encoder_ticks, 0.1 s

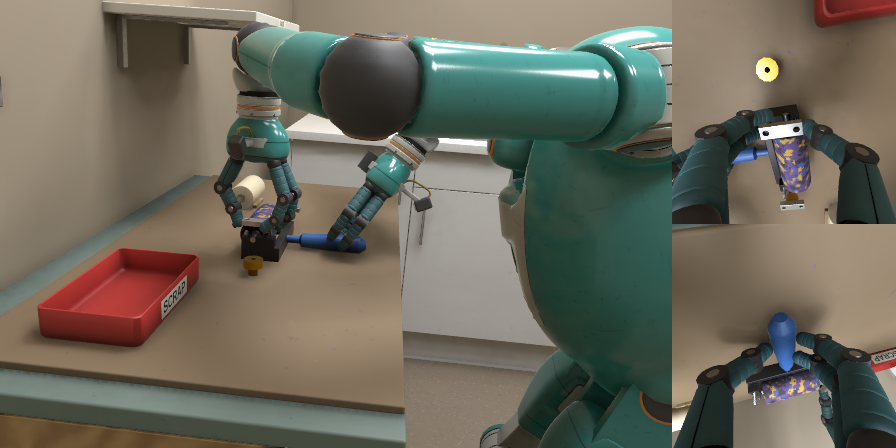R joints 108 27 -88 121 52 -79 32, 399 92 35, 51 23 -83, -10 97 21, 23, tips 0 -21 145, 12 21 147, -12 17 146. L joints 91 57 -63 95 -90 95 52, 511 176 70, 0 1 -100, 100 -9 -1, 36, tips 0 27 145, 12 -19 145, -12 -32 147. Torso joints 454. Base. Camera 254 934 309, 17 -94 -29, -98 -20 7
3274,2361,1042,3420,2636,1150,2407,23,0,-21,145,12,21,147,-12,17,146,3083,2696,1327,3127,1022,3127,2644,36,0,27,145,12,-19,145,-12,-32,147,454,0,0,2048

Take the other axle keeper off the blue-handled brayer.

3274,2360,1042,3420,2636,1150,2407,36,0,-29,145,12,28,147,-12,27,147,3091,2698,1331,3126,1029,3136,2644,21,0,18,143,12,-20,145,-12,-18,144,454,0,0,2048
